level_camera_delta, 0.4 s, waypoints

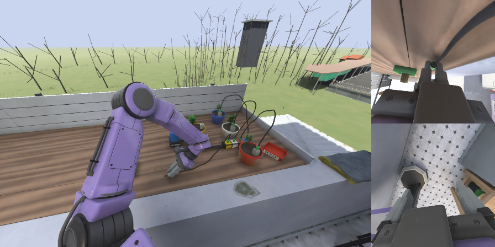R 553 175 -102, 0 100 0, 75 0 -66, 94. L -70 522 370, -66 71 -24, 34 0 -94, 12. Base. Head 41 33. Camera 549, 0 54 84, 100 0 0

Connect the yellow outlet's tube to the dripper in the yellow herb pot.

R500500499 L545427523477545477488 B500500500 E499500
